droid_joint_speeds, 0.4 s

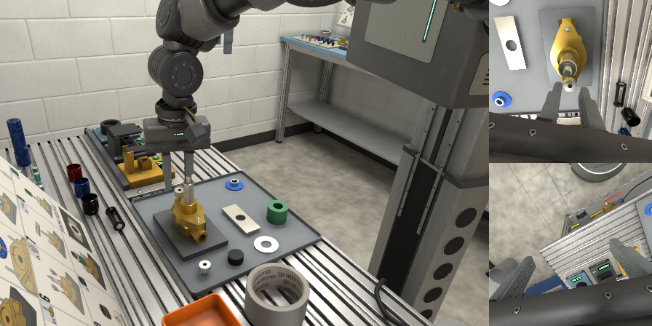R joints -38 139 37 130 -56 20 167, 412 -330 1129, 0 0 -100, 0 100 0, 110. L joints 99 -2 -126 72 -58 19 77, 584 55 956, 0 0 -100, 100 1 0, 25. Torso joints 817. Base. Camera 656 652 1325, -28 -83 -48, -96 29 6

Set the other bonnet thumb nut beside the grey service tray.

[0.00, 0.00, 0.00, 0.00, 0.00, 0.00, 0.00, 0.00, 0.04, -0.02, -0.09, 0.03, 0.10, 0.04, -2.08, 0.77, 0.001, 0.000, 0.000, 0.000]
